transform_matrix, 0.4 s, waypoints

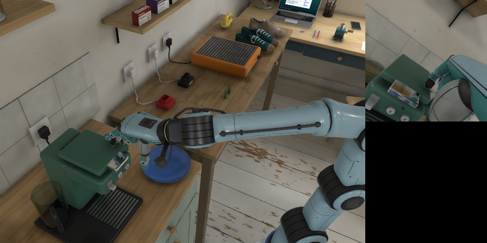R 464 546 284, 30 30 -91, 65 64 42, 81, tips 18 -13 147, 19 120 149, 7 52 88, -12 47 79, -26 46 71. Camera -158 582 930, 71 -23 -66, -29 -96 2
matrix: -0.703 0.646 0.298 0.464 0.712 0.638 0.295 0.546 0.001 0.419 -0.908 0.284; gripper: 0.081; thumb: 0.018 -0.013 0.147; index: 0.019 0.120 0.149; middle: 0.007 0.052 0.088; ring: -0.012 0.047 0.079; little: -0.026 0.046 0.071

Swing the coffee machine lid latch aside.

matrix: -0.676 0.670 0.308 0.443 0.737 0.612 0.285 0.524 0.003 0.419 -0.908 0.276; gripper: 0.083; index: 0.017 0.125 0.147; ring: -0.012 0.047 0.080; little: -0.025 0.046 0.071
